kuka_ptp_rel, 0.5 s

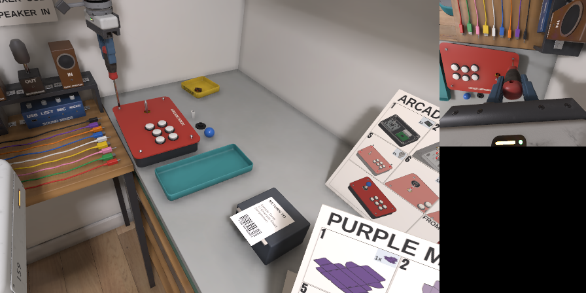R joints -53 40 84 0 56 40, 427 494 229, 0 1 -100, -23 97 1, 31. Torso joints 570. Base. Camera 319 -346 554, 40 66 -63, 88 -48 6

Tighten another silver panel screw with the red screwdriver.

PTP_REL {A1 -0.01, A2 0.13, A3 -0.25, A4 -0.33, A5 -0.03, A6 -61.89}
GRIP(21.6)
